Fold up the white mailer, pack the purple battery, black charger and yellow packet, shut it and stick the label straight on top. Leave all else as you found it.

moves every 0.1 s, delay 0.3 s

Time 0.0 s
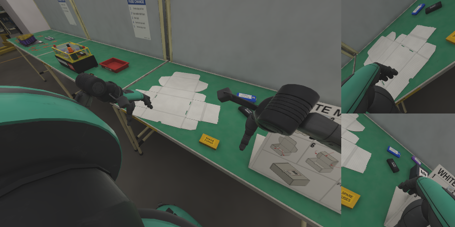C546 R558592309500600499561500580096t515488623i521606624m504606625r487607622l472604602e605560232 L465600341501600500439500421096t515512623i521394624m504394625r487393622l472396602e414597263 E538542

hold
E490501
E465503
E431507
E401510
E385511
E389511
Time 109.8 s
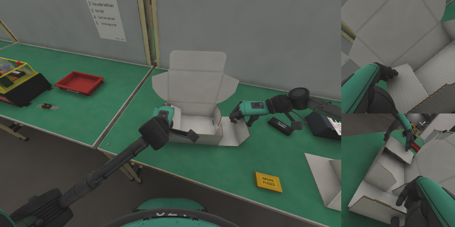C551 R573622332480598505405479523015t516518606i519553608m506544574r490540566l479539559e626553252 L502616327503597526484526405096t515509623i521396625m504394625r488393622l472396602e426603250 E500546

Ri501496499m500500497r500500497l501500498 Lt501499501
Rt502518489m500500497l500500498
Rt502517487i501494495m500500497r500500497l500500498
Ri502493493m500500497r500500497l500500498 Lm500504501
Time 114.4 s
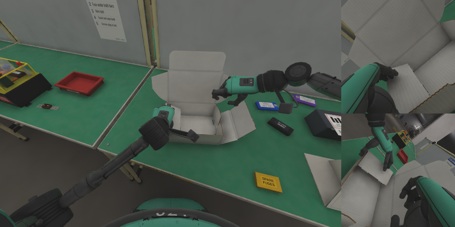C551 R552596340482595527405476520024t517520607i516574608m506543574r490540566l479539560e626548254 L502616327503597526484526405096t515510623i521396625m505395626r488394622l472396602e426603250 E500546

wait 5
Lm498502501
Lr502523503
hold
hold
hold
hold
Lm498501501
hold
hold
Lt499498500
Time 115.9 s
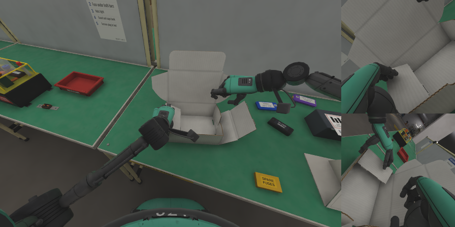C551 R552596340483594528405477520026t516519607i516575608m506543574r490540566l479539560e626549254 L502616327503597525484526405096t515510623i521396625m504394625r487394622l472396602e426603250 E500546

Lm499501500
hold
Lr503523503
hold
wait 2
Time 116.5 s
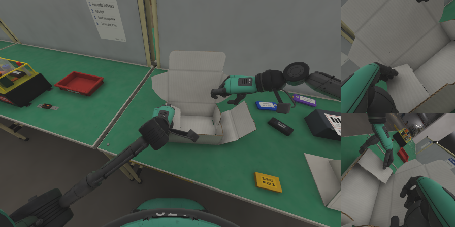C551 R552596340483594528405477520026t516519607i516575608m506543574r490540566l479539560e626549254 L502616327503597525484526405096t515509623i521396625m504394625r487393622l472396602e426603250 E500546

hold
Lt499497501
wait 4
Lm499500501
hold
hold
Lr503524503
hold
hold
Lm499501500
hold
Lr502524503
hold
hold
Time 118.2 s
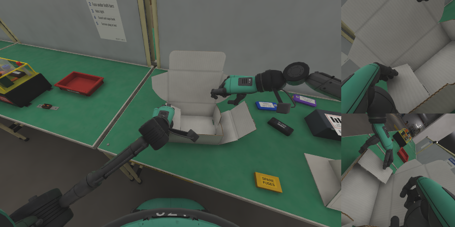C551 R552596340483594528405477520026t516519607i516575608m506543574r490540566l479539560e626549254 L502616327503597525484526405096t515510623i521396625m504394625r488393621l472396602e426603250 E500546

hold
Lt498498500
hold
Lm499502500
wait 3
Lm499502501
hold
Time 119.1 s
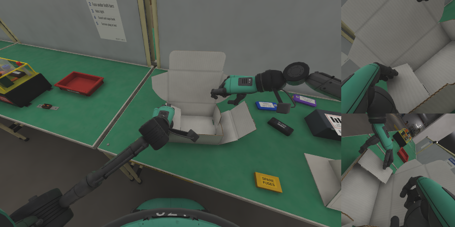C551 R552596340483594528405477520026t516519607i516575608m506543574r490540566l479539560e626549254 L502616327503597525484526405096t515510623i521396625m504394625r488393621l472396602e426603250 E500546

hold
hold
hold
Lt499497501r502524504
hold
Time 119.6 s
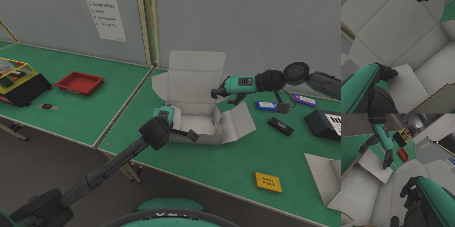C551 R552596340483594528405477520026t516519607i516575608m506543574r490540566l479539560e626549254 L502616327503597525484526405096t515510623i521396625m504394625r488394621l472396602e426603250 E500546

hold
Lt499497500
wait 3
Lt499497501
Lm499503500
hold
hold
Lm499503501
Lt499498500
hold
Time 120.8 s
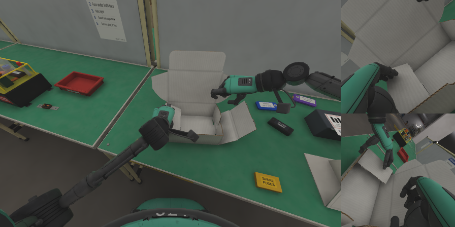C551 R552596340483594528405477520026t516519607i516575608m506543574r490540566l479539560e626549254 L502616327503597526484526405096t515510623i521396625m504394625r488393622l472396602e426603250 E500546

R499502503501499499500
R495511508505496498500 Lt500497501r502525503
R490521513509493497500
R488527515512492497500e494510511
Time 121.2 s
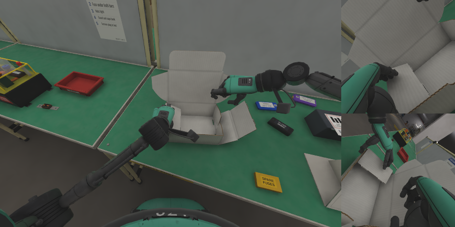C551 R552596340483594528405477520026t516519607i516575608m506543574r490540566l479539560e626549254 L502616327503597526484526405096t515509623i521396625m504394625r488393622l472396602e426603250 E500546

R489528514513492498500e494512509
R492529513514495498500 Lt499497500
R496531511514499499500
R499525507509500500500
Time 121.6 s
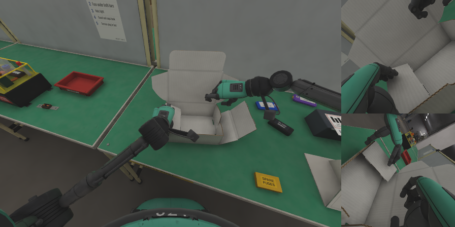C551 R548604345484590540403479508026t516519607i516576608m506543574r490540566l479539560e624552257 L502616327503597526484526405096t516510623i521396625m504394625r488394622l472396602e426603249 E500546

R500518503504500500500 L498514499493500500500t499497501
R500510501 L497508501495500500500
R499508498 L496501502498499499500
R499508496 L496500502r501523503
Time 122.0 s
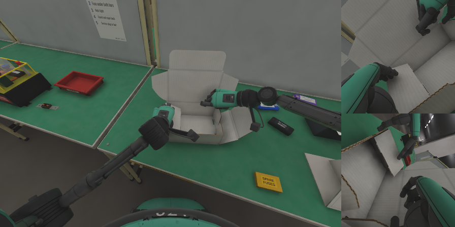C551 R546614349483583553402479502026t516519607i516576608m506543574r490540566l479539560e622558258 L502615327503597526484526405096t515510623i521396625m504394625r488394622l472396602e426603250 E500546

R499509494t504498501 L498503501498499499500r501517502
R500509493t505498501 L499506501497500499500t499497500r500511502
R500509493t506497501 L500507501496500500500m501500500r500508501
R500508496 L500511501494500500500m501499499r500506501
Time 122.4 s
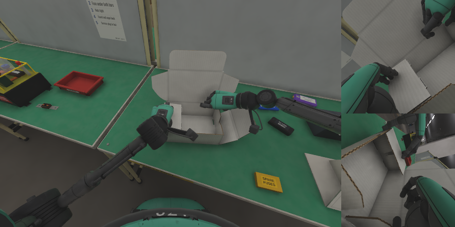C551 R546615348484582554402480501025t513520606i516576608m506543574r490540566l479539560e622558257 L501614327503596527484527405096t516510623i521396625m503396626r489405624l472396602e426603249 E500546

Rt507497501 L500515502493500500500r500505501
L500519503492500501500m501499500r500502501
L500522503491500501500r501500501
Rt507498501 Lm500499500r501499501
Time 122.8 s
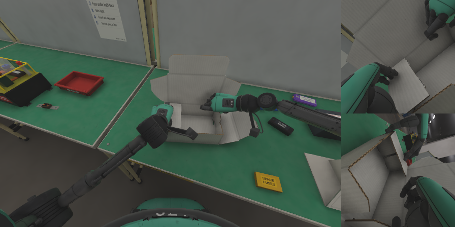C551 R546616346484582554402480501026t514519606i516576608m506543574r490540566l479539560e623557256 L501614328504596526485526405096t515509623i521396625m504395625r488405624l472396602e426603250 E500546

R500507502 Lr501498501
R500507502498501501500 Lr502500501
hold
Rt507499501
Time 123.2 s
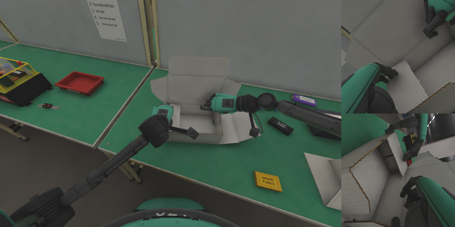C551 R546616346484582555402480501027t515518607i516576608m506543574r490540566l479539560e623558257 L501615328502597525485525404096t515508623i521396625m504394625r487396622l472396602e427604251 E500546

Lm499503501
Lm499504502r499507502
Rt507498501 Lt501498501m499505502r498507501
Lt502498501
Rt506497501 Lt502498501m499506502
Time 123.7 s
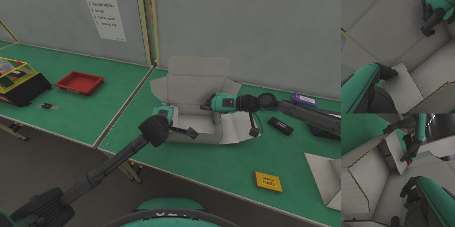C551 R546616346485583554402481502026t516519606i516576608m506543574r490540566l479539560e623557257 L501616328503597523484523404096t514509622i521396625m505391624r489392622l472396602e427603251 E500546

Lr498507502
Lm499506502
hold
Lt502497501m499507503r497507502
hold
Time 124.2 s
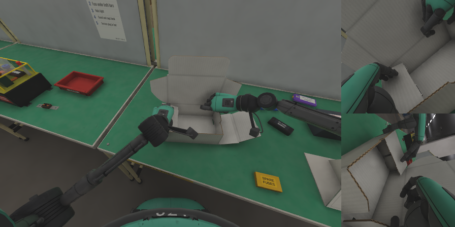C551 R546616346485583554402481502026t517519606i516576608m506543574r490540566l479539560e623557257 L501616328503597523484523404096t515510623i521396625m504392624r489393621l472396602e427603251 E500546

Lm500508503
Lt502498500r498507502
Lm500508502r498507502
Lm500509502
hold
Lt500498501
L497513502
Rt505497501 Lm500510503
Lm500510502
Lr497506502
hold
Lm500510502
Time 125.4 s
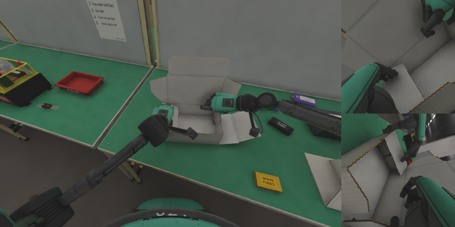C551 R546616346485583554402481502026t516518607i516576608m506543574r490540566l479539560e623557257 L501616328503597523483524404096t516510623i521396625m504393625r488394622l472396602e427603251 E500546

Lt500497500m500511502
hold
Rt505497500
Lt500497501
Lm500512502
Lt499496501
Lr497505501
L497515501m501512502
L497517500
R499503499 Lm501513502
R499496497
R501482493495499501500
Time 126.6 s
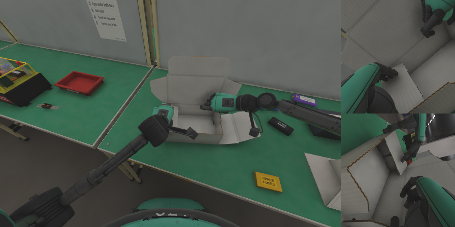C551 R546616346485583554402481502026t516518606i516576608m506543574r490540566l479539560e623557257 L501616328503597524483524404096t515510623i521396625m504393625r488394622l472396602e427603250 E500546

R505467489490499500500t502500500 Lm501514502
R511463489486500498500t497502500 Lm501515502
R517468491484500497500t495502500
R522473493483500497500 Lr497506502
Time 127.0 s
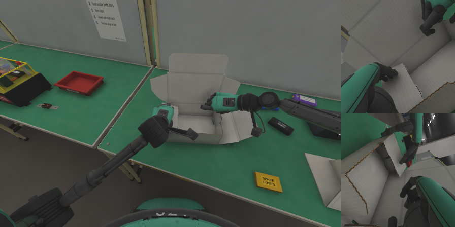C551 R546613344484584552402480502029t521516607i516576608m506543574r490540566l479539560e624555255 L501616327503597524484524404096t515510623i521396625m504392625r487394621l472396602e426603250 E500546

R526476493483501496500
R532480492483501496500e502487500 Lm501516503
R538485492483501496500 Lt500497501
R542488493483501497500 Lm502517503
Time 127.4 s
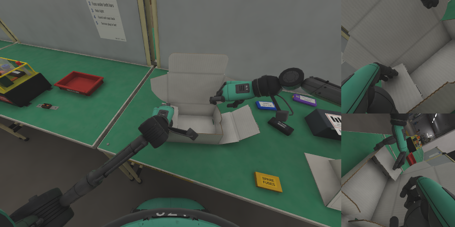C551 R553599338487593533401485505027t517518607i516576608m506543574r490540566l479539560e626549254 L501616328503597524484524404096t515510623i521396625m504392625r487394621l472396602e426603250 E500546

R543491493484501497500 Lt501497501
R530494495489501498500 Lr497506502
R513498499 Lm502517503
R502500502498500499500
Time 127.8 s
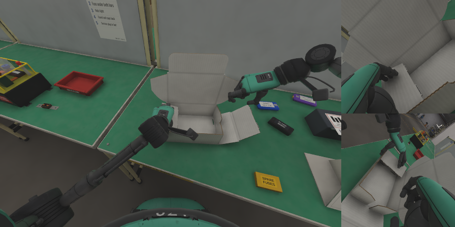C551 R569592333493599511401492509027t516518607i516576608m506543574r490540566l479539560e627545253 L501616328503597524484524404096t515510623i521396625m504392625r487394621l472396602e426603250 E500546

R499501503 Lm500517502
hold
Lr498506502
hold
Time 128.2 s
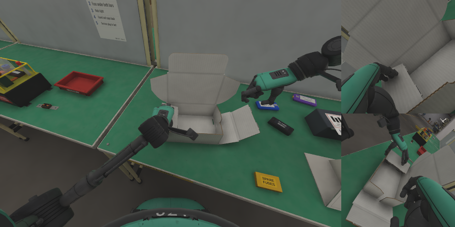C551 R577590331495600501401494511027t516518607i516576608m506543574r490540566l479539560e627544253 L501616328503597524484524404096t515510623i521396625m506394625r487394622l472396602e426603250 E500546

Lm498514502
Lm497514502r499506502
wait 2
Lm496513502r500506502
hold
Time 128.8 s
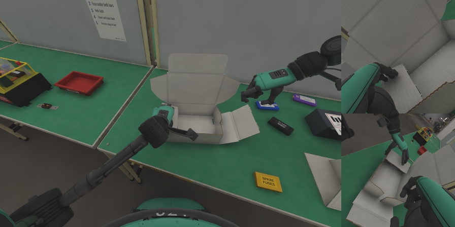C551 R577590331495600501401495511027t516518607i516576608m506543574r490540566l479539560e627544253 L502616327503597524483525405096t515510623i521396625m507396625r486393622l472396602e426603250 E500546

Lm495513502
hold
Lt502498500m495512502r501506501
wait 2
Lr502506501
Lm495511503
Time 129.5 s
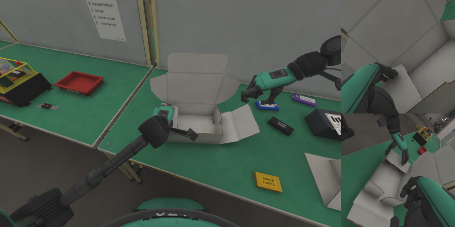C551 R577590331495600501401495511027t516518607i516576608m506543574r490540566l479539560e627544253 L502616327504597524483525405096t515510623i521396625m505395625r486393622l472396602e426603250 E500546

Lt501498501
L494516501m494511503
hold
Lm495511502
Lr500503501
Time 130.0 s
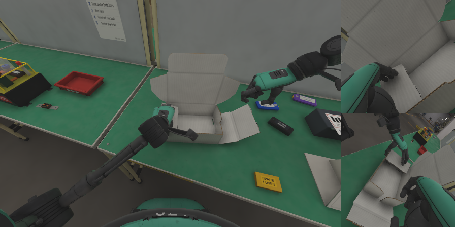C551 R577590331495600501401495511027t516518607i516576608m506543574r490540566l479539560e627544253 L502616327504597524483525405096t516510623i521396625m505395625r488395622l472396602e426603250 E500546

Lm496511502r500502501
hold
Lr500501501
Lt500498500
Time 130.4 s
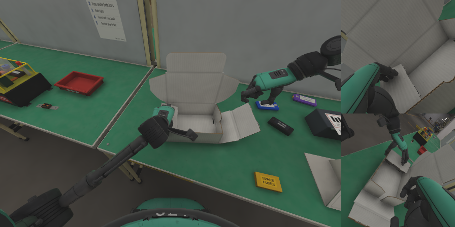C551 R577590331495600501401495511027t516518607i516576608m506543574r490540566l479539560e627544253 L502616327504597524483525405096t516509623i521396625m503395625r488396622l472396602e426603250 E500546

Lm497510502
Lm497510503r499501500
Lt500498501r499500500
hold
hold
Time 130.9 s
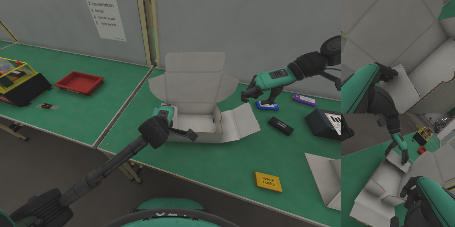C551 R577590331495600501401495511027t516518607i516576608m506543574r490540566l479539560e627544253 L502616327504597524483525405096t516509623i521396625m503394625r488395622l472396602e426603250 E500546

Rt500499504i500503506m500500504r500500501 Lm498511503r499500500
Rt501492512i500513514m499501520r500498512l501499504 Lt500499500
Rt501481516i502523516m498529544r498507537l501500525 Lm498511503
Rt498474512i504525509m498555545r496544553l497524546 Lr499500500
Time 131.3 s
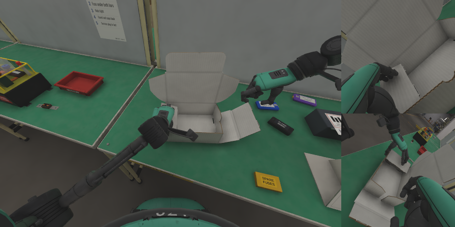C551 R577590331495600501401495511027t516518607i516576608m506543574r490540566l479539560e627544253 L502617327504597524483525405096t516509623i521396625m503394625r488395622l472396602e426603250 E500546

Rt499479505i505516503m499554529r496561543l492558540
Rt499488500m500538508r498553519l492560519 Lm498511503
Rt499495499i501502500m500517500r501531501l495541498 Lr499500500
Rr501514498l499518494
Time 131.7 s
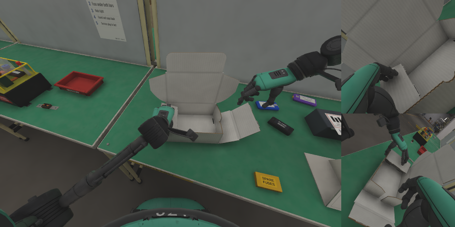C551 R577590331495600501401495511067t517500623i518599624m504566617r489547603l480539586e627544253 L502617327504597524483525405096t516509623i521396625m503394625r488394622l472396602e426603250 E500546

Lr499500500
Rl501504498
Rt500502501i500498501m500498500r500499500l501500500 Lr499500500
R503503501499501500500t500506502i500497501r500498500
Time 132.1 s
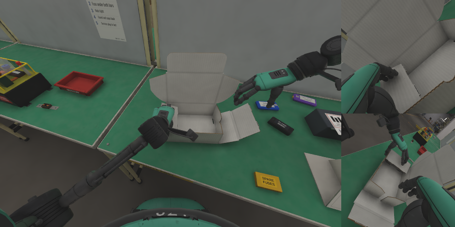C551 R577590331495600501401495511096t515488623i521606624m504605625r487604622l471600604e627544253 L502617327504597524483525405096t516509623i521396625m504394625r488394622l472396602e426604250 E500546

R507505499499503500500t500501500i500499500m500499500r500499500
R509506498500504500500t500502501i500497501r500496500l500498501
R509506498500504499500t500511502i500493502m500496500r500494500l500496502 Lt499499500
R509506498500504499500t500503501i500497501m500499500r500500499l499500500
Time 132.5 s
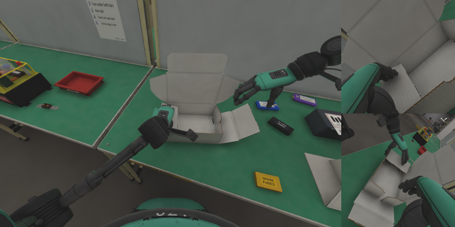C551 R577590331495600501401495511096t515489624i521605625m504604625r487605622l472603603e627544253 L502617327504597524483525405096t516509623i521396625m504394625r487393622l472396602e426604250 E500546

R509505498500504500500t500504500i500495500m500495500r500497500l500499501
R510506498499504500500t500501499m500495500r500496500 Lm497512503
R510506498499504500500t500502499 Lt499498500
R510506499500504499500t500503500i500497500m500495500r500495500l500496502
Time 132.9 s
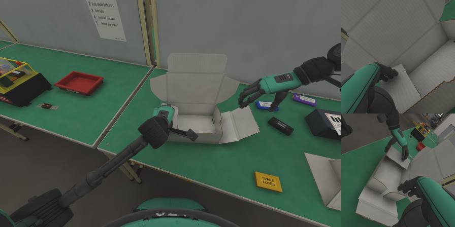C551 R581593329495600501402495517088t515497625i521599626m504602625r487601622l472600604e628543248 L502617327504597524483525405096t516509623i521396625m504394625r487393621l472396602e426604250 E500546

R509505498500504499500t500504500i500498500m500499500r500495500l500494503 Lt499499500
R509506498499504500500t501518501i500491501m500495500r500495500
R509506499499504500500t500502500i500498500r500497500l500498501
R510506499500504500500t500502500i500497500m500495500r500495500l500496501
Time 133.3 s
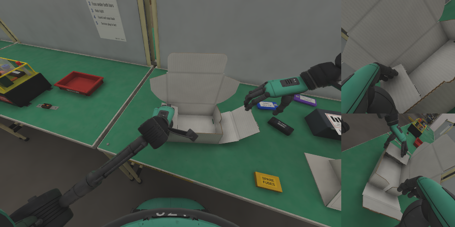C551 R586595327496600501403495523083t515498624i521596626m504597625r487596622l472598605e629541244 L502617327504597524483525405096t516508623i521396625m504394625r487393621l472396602e426604250 E500546

R509506499500504499500t499499499i501499499m500495500r500495500l500496501
R509506499500503499500t500501499m500495500r500495500
R509505499499503500500t500502500i500497500m500495500r500495500l500496501 Lr500501501
R510505499499504500500t500504500i500495500m500495500r500496500l500495501
